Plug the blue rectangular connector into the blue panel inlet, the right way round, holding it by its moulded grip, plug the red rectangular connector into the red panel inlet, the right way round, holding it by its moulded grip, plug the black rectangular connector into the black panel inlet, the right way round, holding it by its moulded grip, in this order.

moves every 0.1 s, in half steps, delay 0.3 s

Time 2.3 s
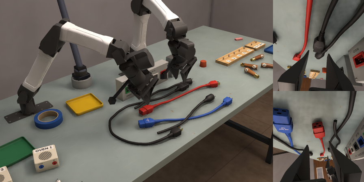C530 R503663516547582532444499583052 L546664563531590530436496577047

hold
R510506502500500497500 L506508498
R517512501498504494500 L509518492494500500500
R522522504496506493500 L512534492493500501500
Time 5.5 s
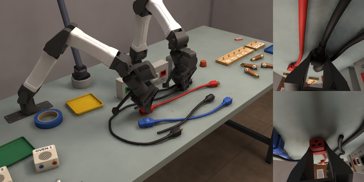C530 R506675519548582531444501583033 L548677565529591529435497576033

R493486498500498500500 L492496499501498502500
R482468492503496500500 L480492499503494503500
R466448474505494496500 L468490491504492505500
R449430457503494492500 L457488481504490505500
R434426430501494483500 L445492471
R422426414499494477500 L440496462
R410428411500494476500 L441502459503494503500
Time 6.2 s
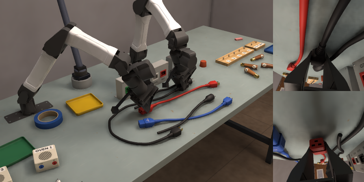C530 R504671517549581531445501583033 L546676563529591530435496575033

R404428417500496476500 L446506457500496503500
R404416429500498473500 L457510460498496501500
R405406439498498470500 L471512467496498501500
R404398451499502469500 L482510476
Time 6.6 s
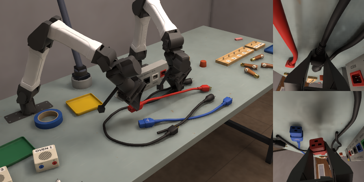C530 R489659500557577529447506585033 L538675557529591531435494576033

R405392455499504469500 L491506487496498501514
R406388465505514472500 L490496498500498503500
R408382474509522477500 L488484508503498503500
R413376485511534482500 L485464516507498505500
